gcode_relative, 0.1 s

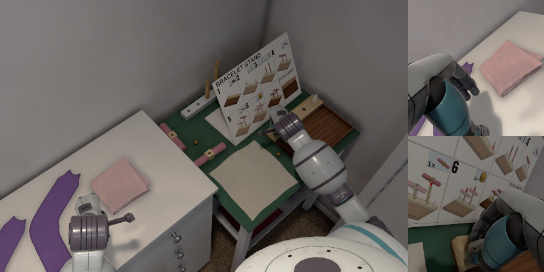R 664 -521 55, 5 -13 -99, 85 -51 10, 13, tips 22 41 153, 30 74 154, 6 75 154. L 560 241 265, -1 0 -100, -100 0 1, 60, tips 21 -18 153, 30 -98 154, 6 -98 154. Base. Camera 42 192 1364, 47 -28 -83, -51 -86 0

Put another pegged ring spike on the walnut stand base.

T1 G91 G1 X0.0 Y-0.1 Z-0.7 A0.0 B0.0 C0.0 S0.1
T2 G91 G1 X0.0 Y0.0 Z0.0 A0.0 B0.0 C0.0 S60.1
